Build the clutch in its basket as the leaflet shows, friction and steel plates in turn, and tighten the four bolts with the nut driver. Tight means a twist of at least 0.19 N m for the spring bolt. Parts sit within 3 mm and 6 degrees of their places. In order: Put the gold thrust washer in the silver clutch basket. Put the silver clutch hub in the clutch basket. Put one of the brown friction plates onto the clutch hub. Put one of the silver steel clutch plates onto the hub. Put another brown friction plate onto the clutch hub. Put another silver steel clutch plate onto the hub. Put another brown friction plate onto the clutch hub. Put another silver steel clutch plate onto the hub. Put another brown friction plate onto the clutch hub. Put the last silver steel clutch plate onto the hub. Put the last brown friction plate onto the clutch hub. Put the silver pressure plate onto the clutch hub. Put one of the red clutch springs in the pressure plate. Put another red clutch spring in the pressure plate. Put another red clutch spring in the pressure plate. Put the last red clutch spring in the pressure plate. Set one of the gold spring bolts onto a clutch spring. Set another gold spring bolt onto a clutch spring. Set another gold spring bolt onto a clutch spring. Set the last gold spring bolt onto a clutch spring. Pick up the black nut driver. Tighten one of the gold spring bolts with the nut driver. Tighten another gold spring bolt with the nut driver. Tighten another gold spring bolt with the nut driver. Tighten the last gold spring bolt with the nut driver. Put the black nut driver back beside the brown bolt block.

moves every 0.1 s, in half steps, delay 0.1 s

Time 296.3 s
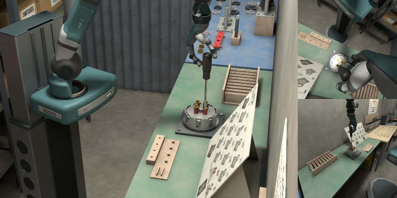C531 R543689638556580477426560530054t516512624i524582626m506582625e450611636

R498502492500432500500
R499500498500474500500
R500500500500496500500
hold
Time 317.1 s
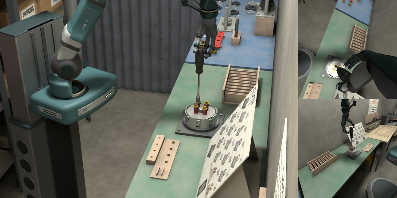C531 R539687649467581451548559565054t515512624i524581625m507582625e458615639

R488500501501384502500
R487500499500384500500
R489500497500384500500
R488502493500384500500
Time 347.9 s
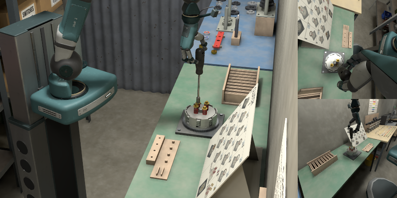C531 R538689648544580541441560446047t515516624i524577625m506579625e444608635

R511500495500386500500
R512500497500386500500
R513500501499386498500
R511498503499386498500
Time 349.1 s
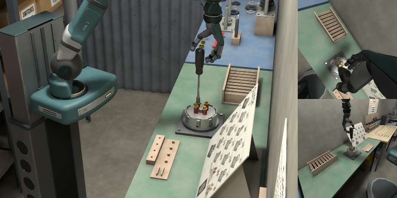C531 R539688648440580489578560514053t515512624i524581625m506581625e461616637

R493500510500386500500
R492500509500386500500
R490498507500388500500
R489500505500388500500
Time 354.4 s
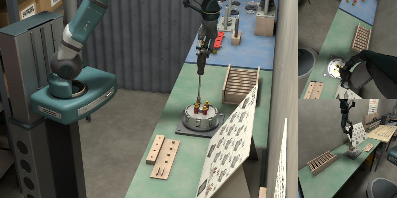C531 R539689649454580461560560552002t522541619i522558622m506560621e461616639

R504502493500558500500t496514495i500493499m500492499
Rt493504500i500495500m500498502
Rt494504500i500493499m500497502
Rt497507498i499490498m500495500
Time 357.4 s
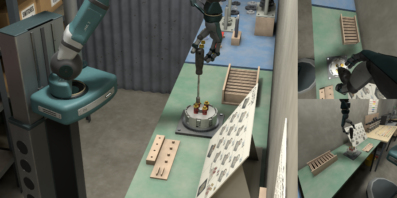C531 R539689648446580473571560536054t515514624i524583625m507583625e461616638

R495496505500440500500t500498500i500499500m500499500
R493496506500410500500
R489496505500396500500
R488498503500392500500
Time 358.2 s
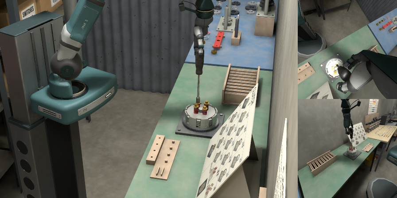C531 R538688648505580440494560580053t515513624i524581625m507581625e455613640

R490502493501392502500
R491504492500390500500
R493504490500390500500
R495504489500398500500
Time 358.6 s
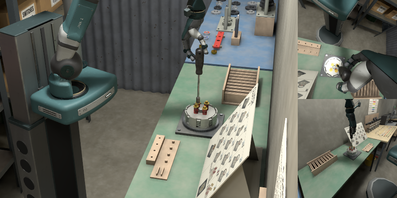C531 R537689648550580466435560546053t515513624i524581625m507581625e447610638

R498502494500436500500
R499500498500474500500
hold
R500500500
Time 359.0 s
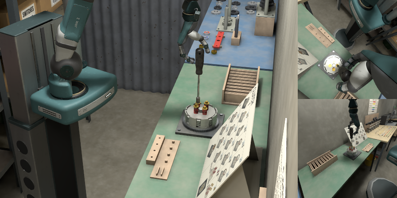C531 R537689648559580487422560517053t515513624i524581625m507581625e445609638

Rt500505500i500495500m500495500
hold
Rt500505500i500495500
Rt500504500i500495500m500496500
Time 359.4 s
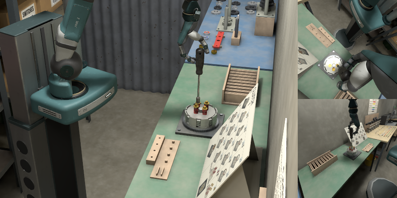C531 R537689648559580487422560517044t515517624i524576625m507576625e445609638

Rt500503500i500495500m500496500
Rt500503500i500495500m500496500
Rt500499500i500495500m500501500
Rt500505499i500498499m500498499
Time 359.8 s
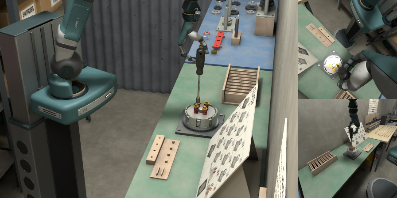C531 R537689648559580487422560517039t515518624i524572626m507574625e445609638

Rt501518496i499492498m500492498
Rt502530492i498487496m499486496
R500500500500506500500t503531491i498485496m499484495
R503500503500528500500i498484496m499482494
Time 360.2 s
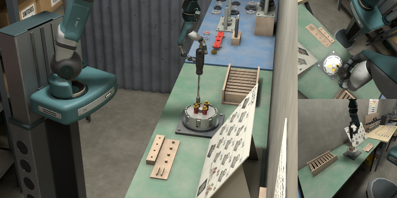C531 R537689648558580486422560518035t515523624i524571625m506574625e445609638

R505500505499554498500
R506500507499566498500
R506502507499566496500
R507502504501544496500
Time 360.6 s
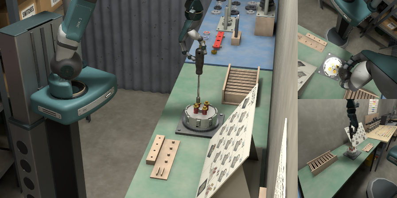C531 R537689648548581467432559544034t509523623i524568625m507576625e448610639

Rt512529491i498488496m498479493
Rt515529491
hold
Rt516529491
hold
R506502498500508494500t517529491
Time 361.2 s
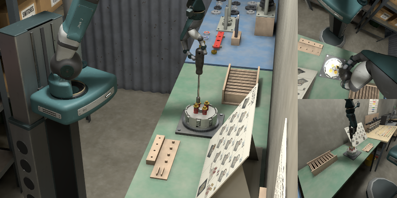C531 R537689648543581461437559551033t508523623i525567624m508576625e450611639

R506502500500530494500
R509502504500550494500t517529490
R509502502500540494500
Rt519529490i496488496
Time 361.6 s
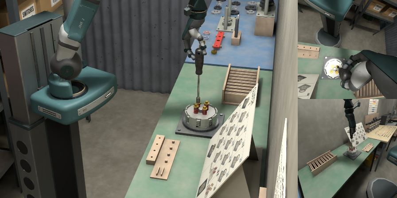C531 R537689648533581451450559564032t508524623i526567624m508575625e452612640

hold
Rt521529490i496487497
R506504498502506491500
Rt522530490
hold
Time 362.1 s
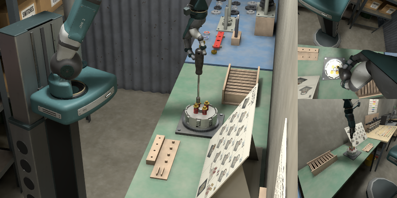C531 R537689648532581451451559564032t508524623i526567625m508575625e452612640

R506504498t514523493i497490497m498484495
R506502498t506508499i498497499m499494499
R506502498502506491500t500499500i500501500m500501500
R504500499502516485500t501497500i500504500m500503500
R502500499505528480500t502495500i500506500m500506500
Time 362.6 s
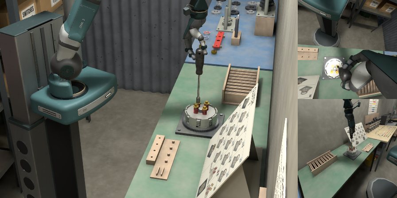C531 R537689648533580450453560565035t506522623i526568625m508576625e452612640

R502500501510552468500t506491501i500512500m499509500
R502504501517576458500t509491501i499512500m499505500
R502506501527586455500t507495501i497508500m499499500
R500506500533584455500t503500500i498501500m499496500
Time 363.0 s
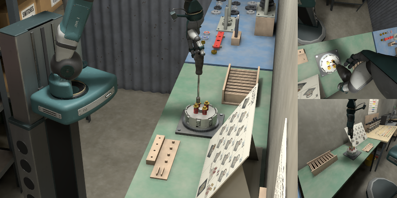C531 R538690648529578444499558581054t513513624i526581625m507584625e444609638

R500508500540582457500t501502500
R500508500547580460500i500498500
R500508500551576460500
R497506497554570462500
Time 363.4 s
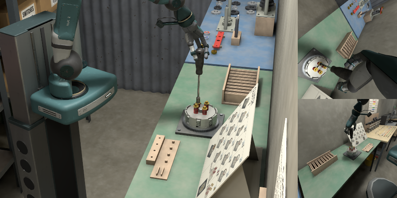C531 R538692648522588457566519572050t515514624i524580625m506580625e430605635

R497504497537544475500
hold
hold
hold
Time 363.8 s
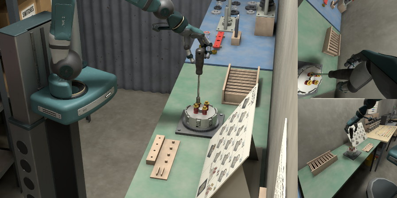C531 R538692648524591468580500560050t515514624i524580625m506580625e425605634

Rt500504500i500495500m500495500
hold
Rt500504500m500495500
Rt500504500i500496500m500495500
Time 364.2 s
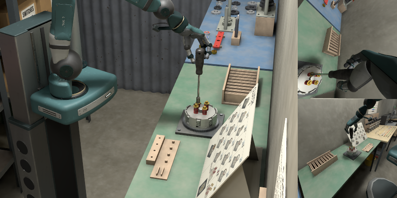C531 R538692648524591467580500560043t515517624i524576625m506575625e425605634

Ri500496500m500496500
Rt500504500m500496500
Ri500496500m500496500
Rt500504500m500496500
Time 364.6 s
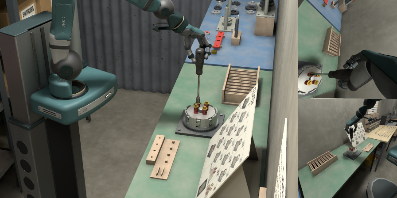C531 R538693648524591467580500560034t515521624i524572625m506570625e425605634

Ri500497500m500496500
Rt500501500i500497500m500498500
Rt500499500i500497500m500501500
Ri500497501
Ri500497501
Ri500496500
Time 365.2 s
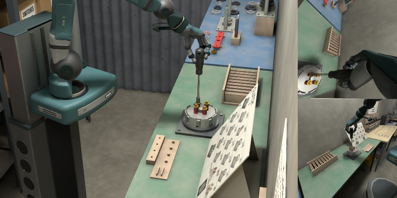C531 R538692648524591467580500560031t515522624i524566625m506569625e425605634

Rt500501500i500498500
Rt501511498i499495498m500495498
Rt501517497i498493498m500493498
hold
Rt501517496i499491497m500493498
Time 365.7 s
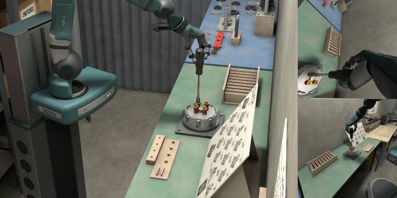C531 R538693648524591467580500560026t515524624i524564625m506567625e425605634

R500496500t502519495i499488497m500491497
R500494500t502521494i498488496m500490496
R500490500t502523493i498487496m499488496
R500486500
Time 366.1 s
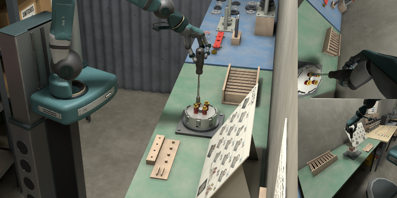C531 R538692649524591467580500560025t515525624i524564625m507567625e425605634

R504482499
R507480496
R519486493500502500500t503526491i497486495m500488495
R530494489500504500500t503529490i497484495m500486495
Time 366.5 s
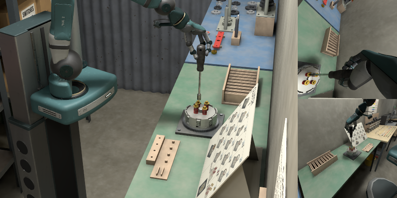C531 R539688648524591467580500560025t515525624i524563625m506567625e425604634

R535498490t503532489i497483494m500485494
R531500491
R515500494499502498500
R505498496t503532488
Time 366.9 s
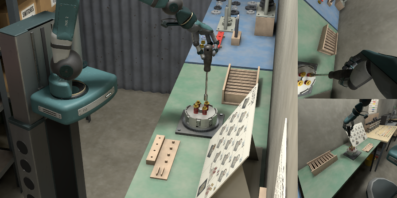C531 R545688646523591467581501558024t515525624i524563626m507567625e430605634

hold
hold
hold
R498500501500500500500
R499502502
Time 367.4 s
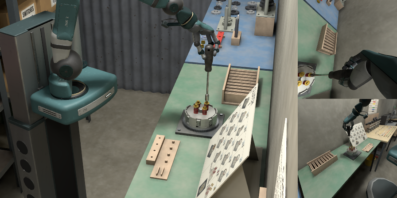C531 R546688646524591467582500558024t515525624i524563626m507567625e431605634

R499506502
R501508502
R500508500
R500506500
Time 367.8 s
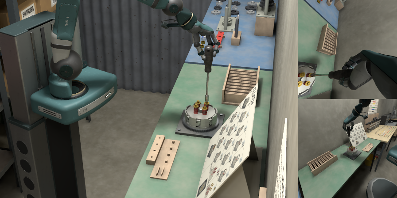C531 R545689647524591467582500558024t515525624i524563626m507567625e431605634

hold
hold
R500500500
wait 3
R500498500502504501500t504525492i498487496m499487495
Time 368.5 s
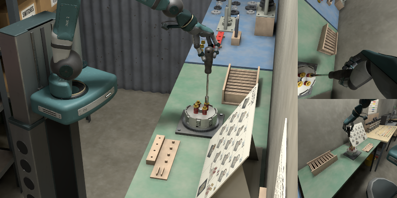C531 R546690647524591467581500558024t515525624i524563626m507567625e432605634

R499498498508510506500t503518495i498491497m499491497
R503498495522530512500t502514497i498493498m499493498
R507498494536550517500t501510497i499494498m500494498
R507498494544560516500t501508498i499495498m500496498
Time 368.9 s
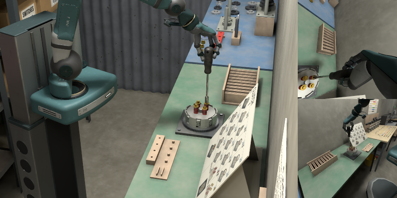C531 R546690646513596475589500545026t516524624i524564626m506567625e433606634

R504500493545564512500t501507499i499496499m500496499
R502500491545566506500t501507499m500498500
R499502490546566501500t501506499i500498500
R497502490546564495500
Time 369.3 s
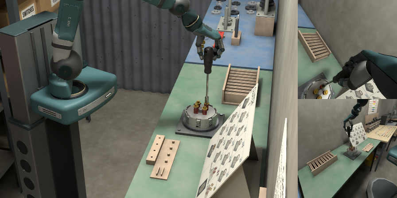C531 R546690646501600505600499501026t515523625i524563626m506567625e435606634

R495504491547562491500t501505499
R493506491549560484500
R493506491552558477500t500504499
R491508492551554469500i499498499m500498499
